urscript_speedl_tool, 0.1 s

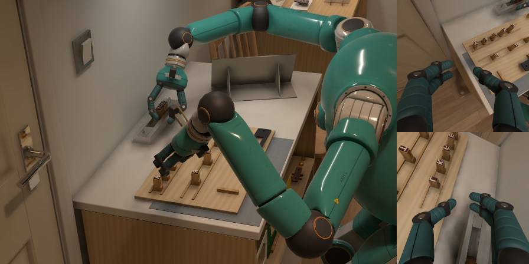R -134 860 1625, -24 76 -61, -96 -27 4, 24, tips 0 -21 145, 12 20 147, -12 21 147. L -86 763 1226, -41 79 46, 75 0 66, 38, tips 0 28 145, 12 -27 146, -12 -27 146. Base. Camera 943, -2 49 87, 100 4 0

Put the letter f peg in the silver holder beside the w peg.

speedl(in_tool([0.180, -0.045, 0.130, -0.01, 0.06, 0.01]), a=5) # right
rq_move(206) # right
set_thumb([0.000, 0.000, 0.000]) # right
set_index([0.000, 0.000, 0.000]) # right
set_middle([0.000, 0.000, 0.000]) # right
speedl(in_tool([0.000, 0.000, 0.000, 0.00, 0.00, 0.00]), a=5) # left
rq_move(178) # left
set_thumb([0.000, 0.000, 0.000]) # left
set_index([0.000, 0.000, 0.000]) # left
set_middle([0.000, 0.000, 0.000]) # left
set_base([0.000, 0.000, 0.00])
